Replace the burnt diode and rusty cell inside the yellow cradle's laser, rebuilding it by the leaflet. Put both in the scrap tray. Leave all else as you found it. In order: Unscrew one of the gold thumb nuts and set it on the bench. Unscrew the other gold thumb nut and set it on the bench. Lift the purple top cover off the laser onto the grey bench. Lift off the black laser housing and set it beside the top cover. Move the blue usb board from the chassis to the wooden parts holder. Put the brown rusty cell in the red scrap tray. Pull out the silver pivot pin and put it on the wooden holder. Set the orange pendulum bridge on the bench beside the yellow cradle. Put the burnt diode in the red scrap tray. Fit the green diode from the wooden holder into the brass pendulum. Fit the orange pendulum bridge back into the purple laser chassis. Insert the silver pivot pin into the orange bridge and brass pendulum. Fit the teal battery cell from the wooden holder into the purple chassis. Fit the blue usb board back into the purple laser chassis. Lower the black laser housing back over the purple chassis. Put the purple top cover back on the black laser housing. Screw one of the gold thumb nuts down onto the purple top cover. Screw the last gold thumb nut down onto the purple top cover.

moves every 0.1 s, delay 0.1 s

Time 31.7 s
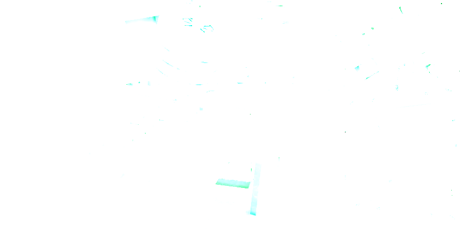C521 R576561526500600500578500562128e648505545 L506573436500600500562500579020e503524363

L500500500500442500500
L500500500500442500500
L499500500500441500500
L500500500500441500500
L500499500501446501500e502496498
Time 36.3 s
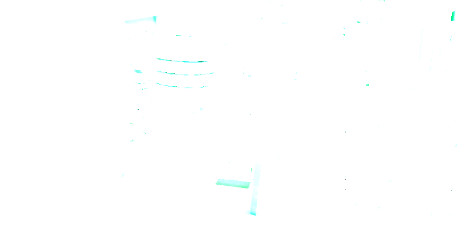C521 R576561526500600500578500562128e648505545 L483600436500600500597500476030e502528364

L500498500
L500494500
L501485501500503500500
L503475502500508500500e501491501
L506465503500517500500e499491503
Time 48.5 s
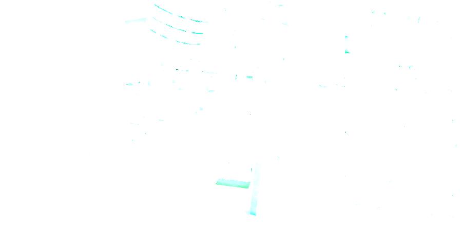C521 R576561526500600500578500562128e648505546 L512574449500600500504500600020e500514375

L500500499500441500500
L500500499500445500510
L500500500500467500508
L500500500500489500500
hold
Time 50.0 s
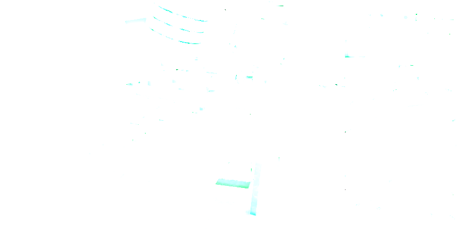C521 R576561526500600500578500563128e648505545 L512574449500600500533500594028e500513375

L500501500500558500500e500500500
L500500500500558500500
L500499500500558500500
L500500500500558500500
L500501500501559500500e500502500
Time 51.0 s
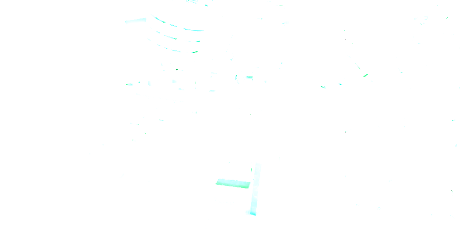C521 R576561526500600500578500562128e648505546 L512574449500600500554500416028e499517375

L500499500500559500500
L500500500500559500500
L500501500501558500500e500502499
L500500500501558500500
L500500500501558500500
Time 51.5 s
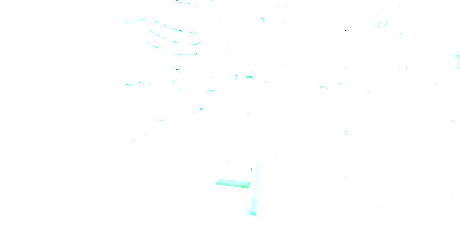C521 R576561526500600500578500562128e648505545 L512574449500600500448500415028e499517376

L500500500500558500500e500500500
L500500500500554500484
L500500500500534500500
L500500500500512500500
L500500500
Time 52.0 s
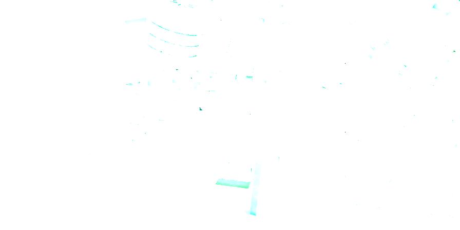C521 R576561526500600500578500562128e648505545 L512574449501600500401501484024e499518376

hold
hold
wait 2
L499500500500475500500
L499500500500450500500
L500500500500443500500e501496499
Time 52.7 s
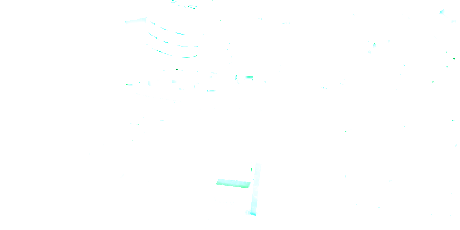C521 R576561526500600500578500562128e648505545 L512574449501600500409501459020e499518376

L500500499500442500500
L500500499500442500500
L500500499499442500500
L500500499499441500500e501495500
L500500499500441500500
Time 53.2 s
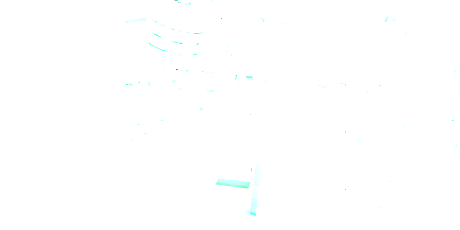C521 R576561526500600500578500562128e648505546 L512574449500600500497500400020e499518375

L499500499500442500500
L499500499499442499500
L500500499499441499500e501496500
L500500499499441500500
L500500499499442500500
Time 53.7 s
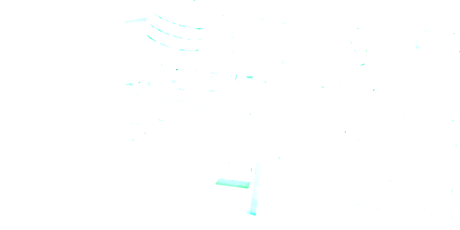C521 R576561526500600500578500562128e648505546 L512574449501600501589500454020e499516375

L500500499499442500500e501495500
L500500499499441500500
L500500499499441499500
L500500499500442499500
L500500499500442500500e501497499
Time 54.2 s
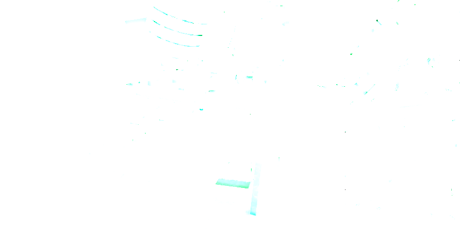C521 R576561526500600500578500562128e648505545 L512574449500600500580500560020e500514375

L500500499500442499500
L500500499500442499500e502495499
L500500499500441499500
L500500499500441500500
L500500500500442500500
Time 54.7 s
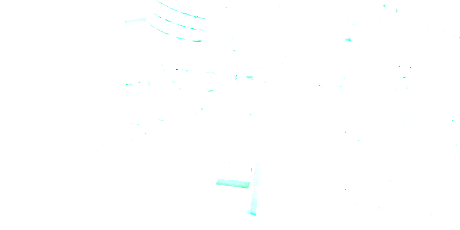C521 R576561526500600500578500563128e648505545 L512574449500600500481500598020e500513374

L500500500500446500510e501496500
L500500500500466500508
L500500500500488500500
hold
L500500500500505500500
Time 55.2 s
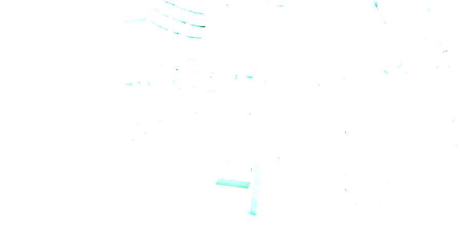C521 R576561526500600500578500562128e648505546 L512574449500600500426500567029e501512375

L500500500500525500500
L500500500500547500500
L500500500500557500500e499503499
L500500500500558500500
L500500500500558500500e500501499
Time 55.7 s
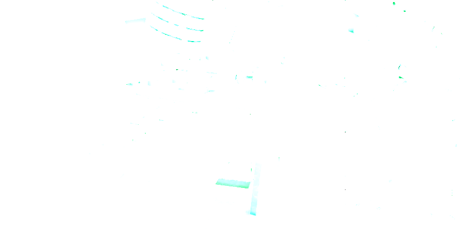C521 R576561526500600500578500562128e648505546 L512574449500600500488500599028e500513375

L500500500500558500500
L500499500500559500500
L500500500500559500500e499502500
L500500500500558500500
L500500500500558500500
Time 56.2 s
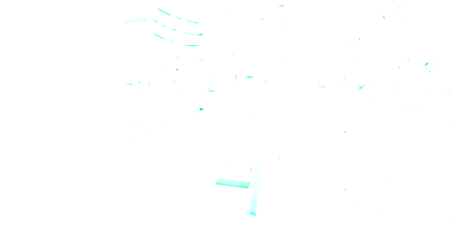C521 R576561526500600500578500563128e648505545 L512574449500600500584500554028e500514375

L500501500500558500500e499503500
L500500500501558500500
L500500500500558500500e500500500
L500500500500559501500
L500499500500559500500
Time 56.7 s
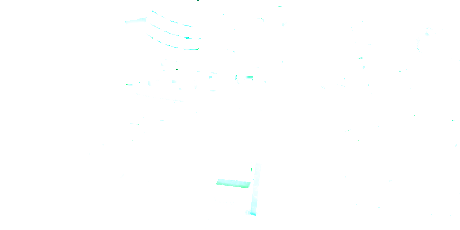C521 R576561526500600500578500562128e648505546 L512574449500600500585500448028e499516375

L500500500500558500500
L500500500501558500500e500501500
L500500500501558500500
L500500500500558500500
L500501500500558501500e500500501
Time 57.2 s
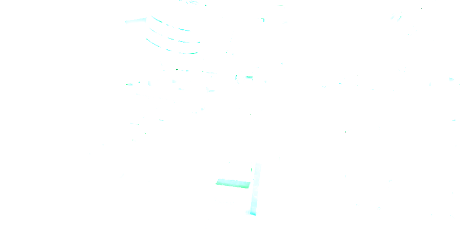C521 R576561526500600500578500563128e648505546 L512574449501600500490500400028e499517375

L500500500501559501500
L500499500500559500500
L500500500500558500500
L500501500500554500484e500501500
L500500500500534500500
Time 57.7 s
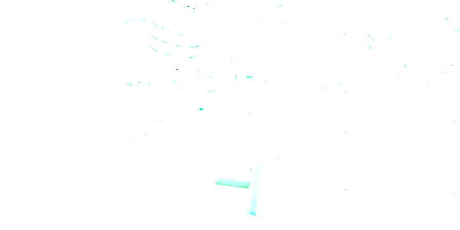C521 R576561526500600500578500562128e648505545 L512574449500600500406500465028e499518376

L500499500500512500500
L500500500
hold
hold
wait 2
L500500500500475500500
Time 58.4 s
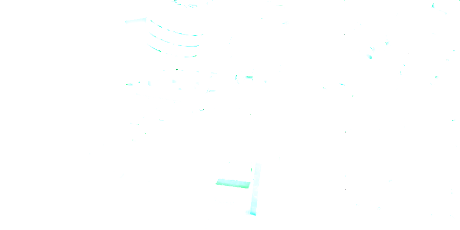C521 R576561526500600500578500562128e648505545 L512574449500600500401500484020e499518376

L500500500500450500500
L500500500500443500500e501496499
L500500500500442500500
L500500500500441500500
L499500500500441499500
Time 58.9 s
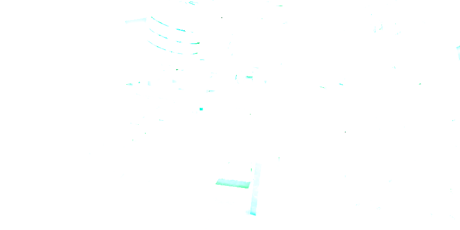C521 R576561526500600500578500562128e648505545 L512574449500600500454500411020e499517375

L499500500500442499500e501497499
L500500499500442500500
L500500499500442500500
L500500499499441500500e501495500
L500500499499441500500
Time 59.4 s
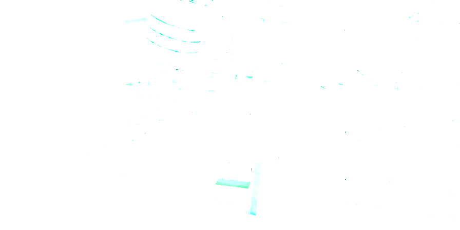C521 R576561526500600500578500562128e648505546 L512573449500600501560500420020e499517375

L500500499499442500500
L500500499500442500500
L500500499500441500500e501497500
L500500499499441499500
L500500499499442499500
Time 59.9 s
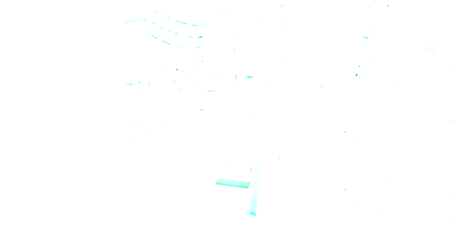C521 R576561526500600500578500562128e648505546 L512573449500600501598500519020e500515375

L500500499500442499500e502495499
L500500499500442499500
L500500499500442499500
L500500499500441500500
L500500500500441500500e501497499
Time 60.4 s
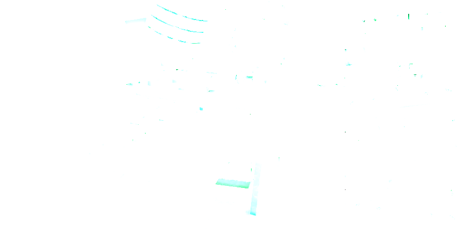C521 R576561526500600500578500562128e648505546 L512573449500600500526500597020e500513375

L500500500500442499500
L500500500500442500500
L500500500500445500510e501497499
L500500500500466500508
L500500500500489500500
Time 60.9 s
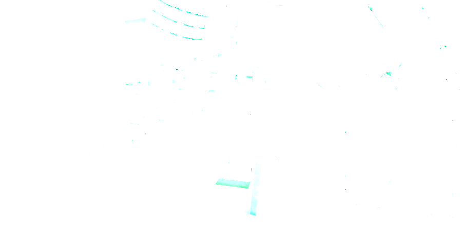C521 R576561526500600500578500562128e648505545 L512573449500600500429500571020e500512375

hold
L500500500500504500500
L500500500500525500500
L500500500500547500500e500500499
L500500500500556500500
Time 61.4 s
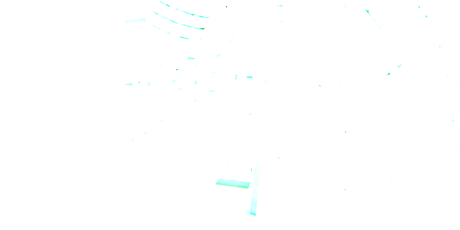C521 R576561526500600500578500562128e648505545 L512573449500600500447500585028e500512375

L500500500500558500500
L500500500500559500500
L500500500500559500500e499503499
L500500500500558500500
L500500500500558500500e500500500
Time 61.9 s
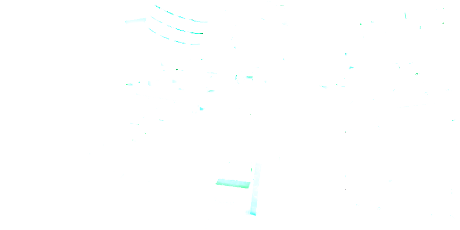C521 R576561526500600500578500562128e648505545 L512573449500600500553500585028e500514375

L500500500500558500500
L500500500500558500500
L500500500500558500500
L500500500500559500500e499502499
L500500500500559500500
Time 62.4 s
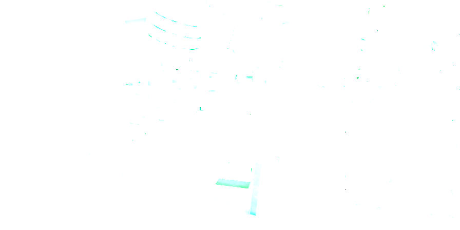C521 R576561526500600500578500562128e648505545 L512573449501600500599499490028e499515375

L500500500501558500500
L500500500501558500500e500502499
L500500500500558501500
L500500500500558501500
L500500500500559500500e500500500
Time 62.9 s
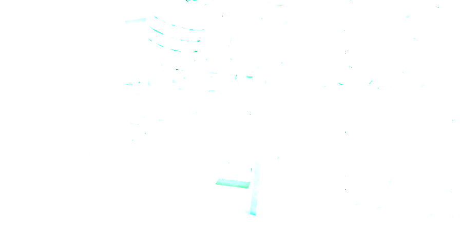C521 R576561526500600500578500562128e648505546 L512573449500600500534500406028e499516375

L500500500500559500500
L500500500501558500500
L500500500501558500500
L500500500500558500500e500499500
L500500500500558500500
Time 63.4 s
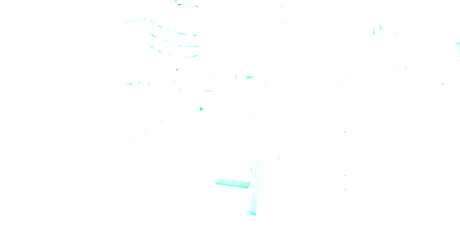C521 R576561526500600500578500562128e648505546 L512573449500600500430501428028e499518375

L500500500500554500484
L500501500500534500500
L500500500500512500500
hold
hold
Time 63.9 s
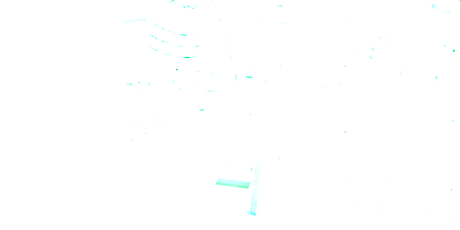C521 R576561526500600500578500562128e648505546 L512573449501600500401501484020e499518376

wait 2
L499500500500475500500
L499500500500450500500e501497498
L500500500500443500500
L500500499500442500500
L500500499500442500500
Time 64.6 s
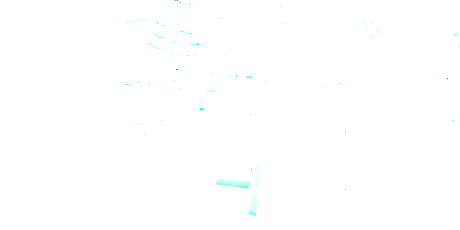C521 R576561526500600500578500562128e648505546 L512573449500600500435501424020e499518375

L500500499499442500500e501495500
L500500499499441500500
L499500499500441500500
L499500499500442500500
L500500499499442500500e501495500
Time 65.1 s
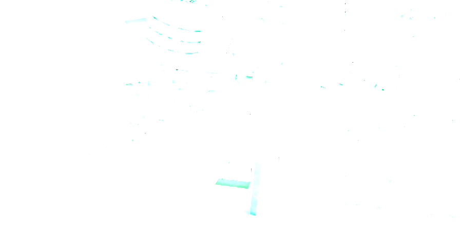C521 R576561526500600500578500562128e648505546 L512573449500600501540501409020e499517375

L500500499499441500500
L500500499499441499500
L500500499500442499500
L500500499499442500500e501494499
L500500499499441500500
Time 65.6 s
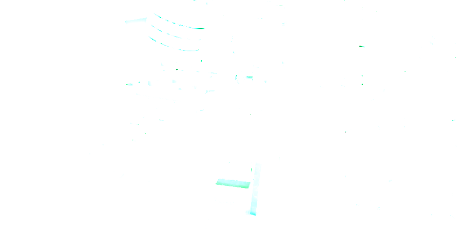C521 R576561526500600500578500562128e648505545 L512573449500600501600500496020e499516375

L500500499499441499500
L500500499500442499500
L500500499500442500500e502495499
L500500499500442500500
L500500499500441499500
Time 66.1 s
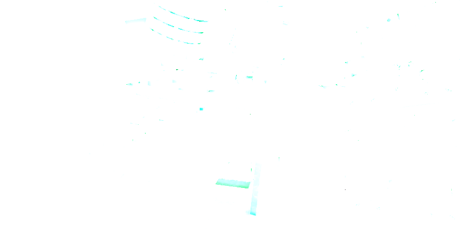C521 R576561526500600500578500562128e648505545 L512573449500600500547500588020e500514375

L500500499500441499500
L500500500499442500500e501494501
L500500500499442500500
L500499500500446500500
L500498500500466500500
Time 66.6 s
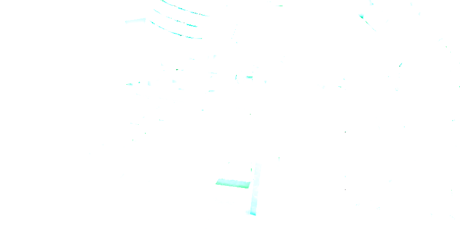C521 R576561526500600500578500562128e648505545 L512573449500600500441500581020e501512375

L500496500
L500495500
L500495500
hold
hold
